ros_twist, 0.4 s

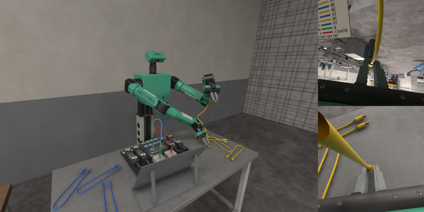R 648 187 37, 72 9 -69, 1 -99 -12, 13. L 724 108 453, 67 -40 -62, 52 85 1, 12. Base. Camera 1347 -788 706, -79 53 -29, 56 83 1

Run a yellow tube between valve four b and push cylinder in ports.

right_twist: {linear: {x: -0.056, y: -0.012, z: 0.120}, angular: {x: -0.08, y: 0.11, z: -0.16}}
right_gripper: {position: 0.000}
left_twist: {linear: {x: -0.029, y: -0.030, z: -0.016}, angular: {x: 0.24, y: -0.35, z: -0.40}}
left_gripper: {position: 0.000}
cmd_vel: {linear: {x: 0.000, y: 0.000}, angular: {z: 0.000}}
